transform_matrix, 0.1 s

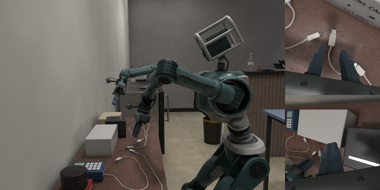R 612 -151 1011, 27 61 -75, 38 -78 -50, 0. L 478 52 879, 34 8 -94, 22 -97 0, 29. Base. Camera 404 1290 1269, 3 -99 -15, -100 -2 -2
right matrix: 0.882 0.385 0.271 0.612 0.153 -0.778 0.609 -0.151 0.445 -0.496 -0.746 1.011; gripper: 0.000
left matrix: 0.912 0.225 0.342 0.478 0.210 -0.974 0.081 0.052 0.352 -0.002 -0.936 0.879; gripper: 0.029
base: 0.000 0.000 0.000

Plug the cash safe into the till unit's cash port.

right matrix: 0.882 0.385 0.271 0.611 0.153 -0.778 0.609 -0.151 0.445 -0.496 -0.746 1.011
left matrix: 0.902 0.261 0.343 0.487 0.245 -0.965 0.091 0.055 0.355 0.002 -0.935 0.849
